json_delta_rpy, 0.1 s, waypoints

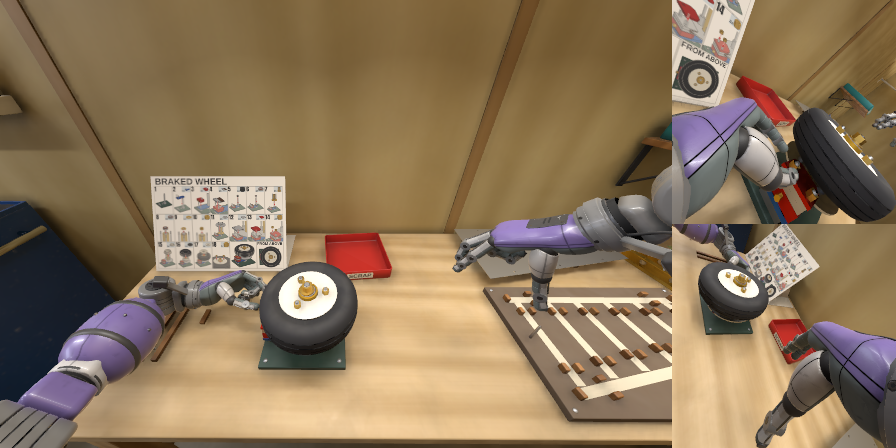R 416 -266 1070, 0 0 -100, 70 71 0, 96, tips 15 -12 123, 23 106 124, 6 106 125, -10 40 66. L 502 181 913, -42 -89 -18, -90 43 0, 13, tips 15 -27 124, 15 -67 125, 7 -44 74, -10 -40 66. Base. Head 0 34. Camera 165 0 1358, 83 0 -57, 0 -100 0

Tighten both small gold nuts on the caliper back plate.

{"right": {"position": {"x": -0.2, "y": 0.1, "z": -0.4}, "rotation": {"roll": 0.2, "pitch": 0.1, "yaw": 0.6}, "thumb": {"thumb_x": -0.3, "thumb_y": 0.2, "thumb_z": -0.1}, "index": {"index_x": -0.1, "index_y": 0.2, "index_z": 0.4}, "middle": {"middle_x": 0.5, "middle_y": 0.5, "middle_z": -0.2}, "ring": {"ring_x": 0.0, "ring_y": 0.0, "ring_z": -0.1}}, "left": {"position": {"x": -10.4, "y": 6.0, "z": 1.1}, "rotation": {"roll": -0.5, "pitch": 0.0, "yaw": 10.0}, "thumb": {"thumb_x": -0.3, "thumb_y": 0.4, "thumb_z": 0.2}, "index": {"index_x": 0.0, "index_y": 0.3, "index_z": 0.0}, "middle": {"middle_x": 0.0, "middle_y": 0.0, "middle_z": 0.1}, "ring": {"ring_x": 0.0, "ring_y": 0.0, "ring_z": 0.1}}, "base": {"forward": -0.2, "left": -0.2, "turn_left": 0.0}, "head": {"pan": -0.4, "tilt": 0.0}}
